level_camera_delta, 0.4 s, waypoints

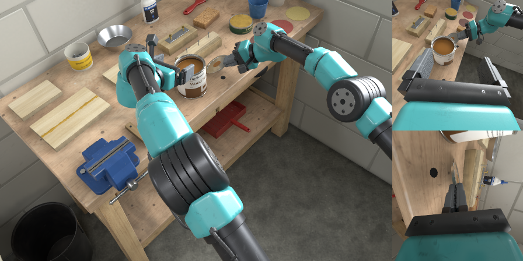R 50 902 1023, -83 50 26, -47 -87 15, 2. L -114 714 801, 48 36 80, 86 -1 -51, 94. Camera 1805, -6 79 62, 100 7 0

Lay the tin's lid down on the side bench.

R499501500500500499549 L500500501
